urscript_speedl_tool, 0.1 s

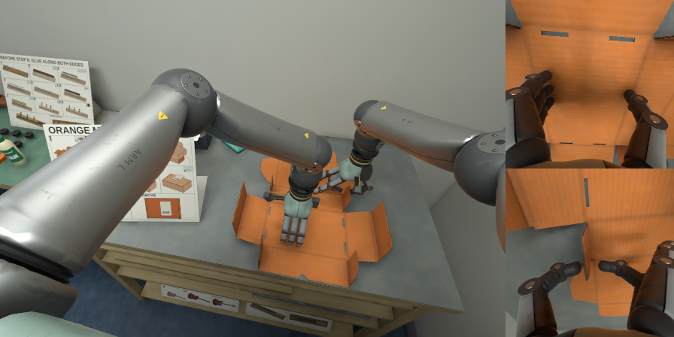R 304 639 493, 1 100 0, -98 1 18, 23, tips 0 -21 129, 23 100 132, 0 20 131, -23 103 129. L 123 665 398, -2 100 0, 19 0 98, 109, tips 0 64 145, 23 -63 146, 0 -64 146, -23 -65 146. Base. Camera 684, 0 73 68, 100 0 0

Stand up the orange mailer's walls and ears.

speedl(in_tool([0.000, 0.000, 0.000, 0.00, 0.00, 0.00]), a=5) # right
rq_move(207) # right
set_thumb([0.000, 0.000, 0.000]) # right
set_index([0.000, 0.000, 0.000]) # right
set_middle([0.000, 0.000, 0.000]) # right
set_ring([0.000, 0.000, 0.000]) # right
speedl(in_tool([0.000, 0.000, 0.000, 0.00, 0.00, 0.00]), a=5) # left
rq_move(40) # left
set_thumb([0.000, 0.000, 0.000]) # left
set_index([0.000, 0.000, 0.000]) # left
set_middle([0.000, 0.000, 0.000]) # left
set_ring([0.000, 0.000, 0.000]) # left
set_base([0.000, 0.000, 0.00])
